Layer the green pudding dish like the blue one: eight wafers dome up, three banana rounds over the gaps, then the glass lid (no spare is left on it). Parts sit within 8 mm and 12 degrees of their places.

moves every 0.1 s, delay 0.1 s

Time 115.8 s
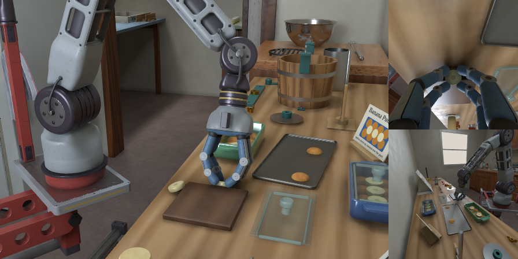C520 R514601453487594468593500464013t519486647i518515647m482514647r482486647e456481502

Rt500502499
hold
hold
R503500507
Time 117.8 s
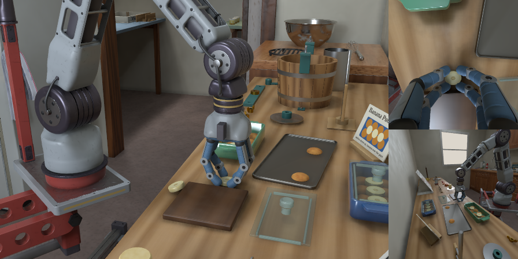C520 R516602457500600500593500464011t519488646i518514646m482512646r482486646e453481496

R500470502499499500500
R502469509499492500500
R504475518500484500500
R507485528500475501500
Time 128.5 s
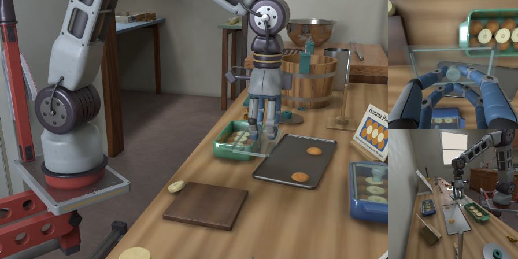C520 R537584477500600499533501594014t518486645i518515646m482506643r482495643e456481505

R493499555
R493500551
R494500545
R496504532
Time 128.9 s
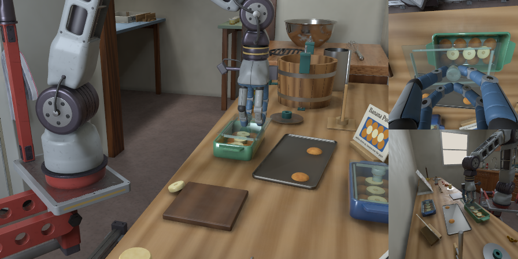C520 R534584499500600499533501594014t518486645i518515646m482506643r482495643e451478512

R498506519
R499505508
hold
hold
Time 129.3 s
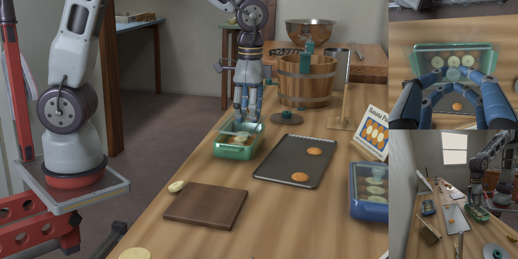C520 R533586508499600499533501594014t518486645i518515646m482506643r482495643e450478515

hold
hold
R498505500
R497511500
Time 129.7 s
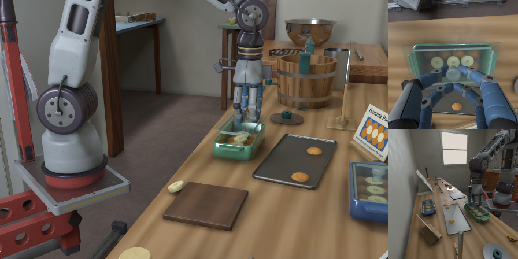C520 R533586508499600500533500594013t518486645i518515646m482506643r482495643e450478515

R497512500
R499509500
R500507500
R500506500
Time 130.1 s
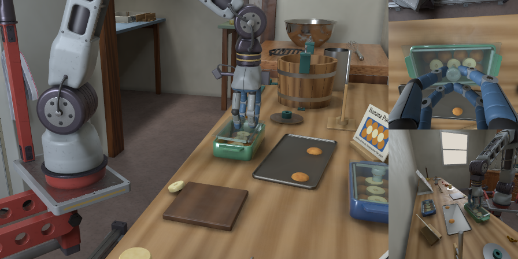C520 R532591508499600500533500594013t518486645i518515646m482506643r482495643e452478515

R500504500
R500502500500501500500
hold
hold
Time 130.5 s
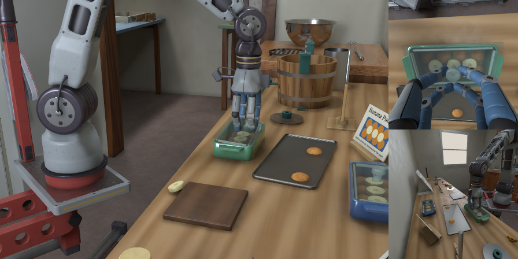C520 R532592508499600500533500594013t518485645i518514645m482506643r482495643e452479515

R501500499
R502499499
R502500499i501483494
R500502500i501483493
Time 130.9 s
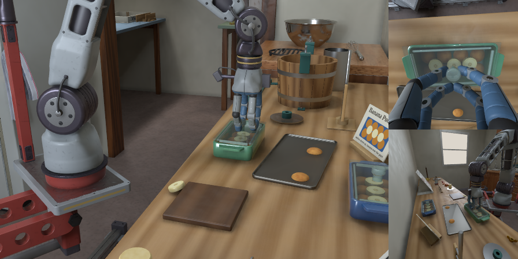C520 R532592508499600500534500594013t518486645i518515645m482506643r482495643e453479515

Ri501483493
R500501500i501483493
Ri501483493
Ri501483493
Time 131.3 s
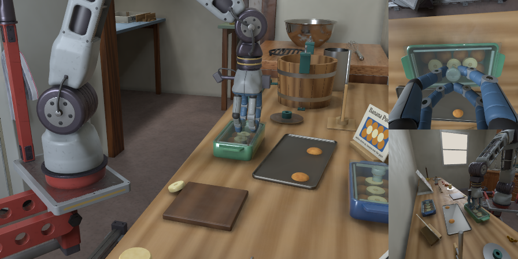C520 R532592508500600500534500594013t518486645i518514645m482506643r482495643e453479515

Ri501483493
Rt500505498i501491497m500496498r500505498
Rt500499500i500499500m500499500r500501500
Ri500501500m500501500r500499500
hold
Rt500500499i500501500m500501500r500499500
Rt500499500i500501500m500501500r500499500
Rt500495500i500505500m500505500r500495500
Rt500490501i500510500m500514502r500486502
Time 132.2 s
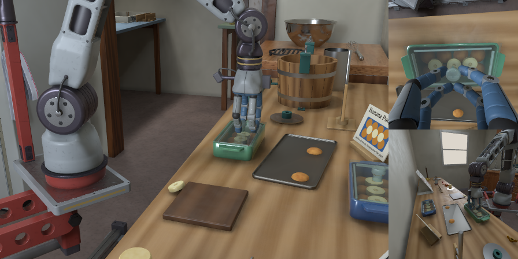C520 R532592508500600500534500594018t518483645i518517646m482508643r482492643e453479515

Rm500515503r500485503
Rt500495501m500512503r500487503
Rt500500501i500502501m500507502
hold
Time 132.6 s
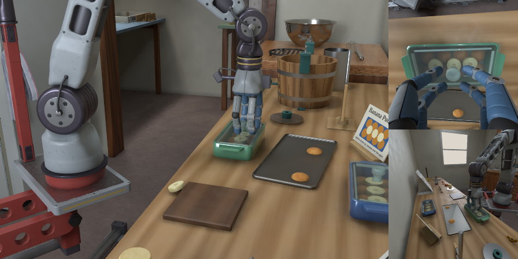C520 R532592508499600500534500594036t518473646i518526646m482522646r482478646e453479515

Rt500501500r500498500
hold
Rm500501500r500499500
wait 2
R500493500
R499485500
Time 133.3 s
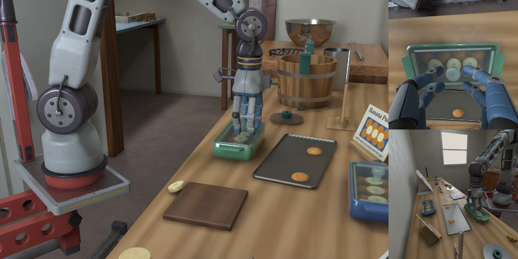C520 R532592508499600500534500594036t518475647i518526647m482526647r482475646e453479515

R499477500
R498473501
R497466501
R496463501
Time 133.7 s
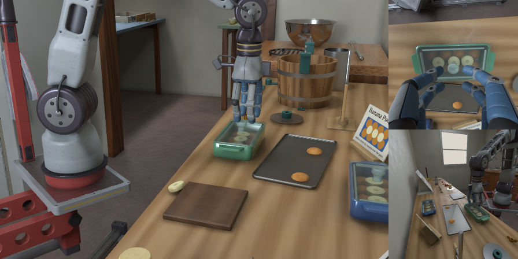C520 R532583508500600500534500594036t518475647i518526647m482526647r482475646e449478515

R496463501
R497467502500501500500
R497474501
R498482501500500500500
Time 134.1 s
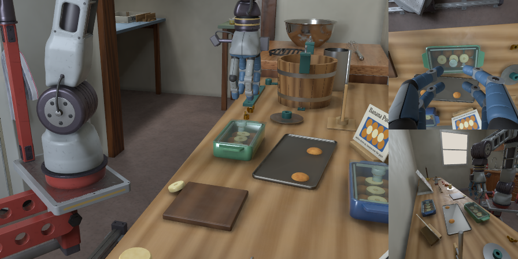C520 R530568509500600500534500594036t518475647i518526647m482526647r482475646e442476516

R499490500
hold
hold
hold
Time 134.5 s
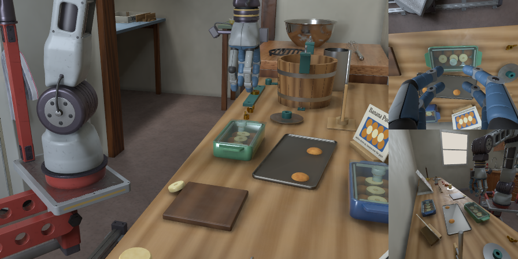C520 R530565509500600500534500594036t518475647i518526647m482526647r482475646e440475516

hold
hold
hold
hold
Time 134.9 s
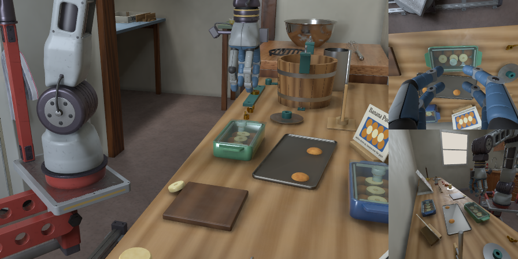C520 R530565509500600500534500594036t518475647i518526647m482526647r482475646e440475516

hold
hold
hold
hold
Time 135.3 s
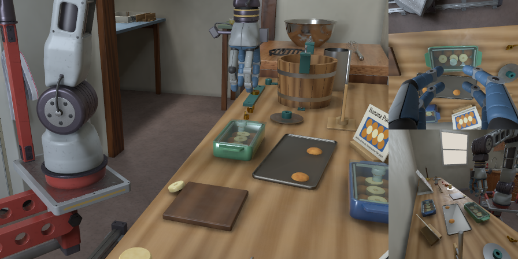C520 R530565509500600500534500594036t518475647i518526647m482526647r482475646e440475516

done
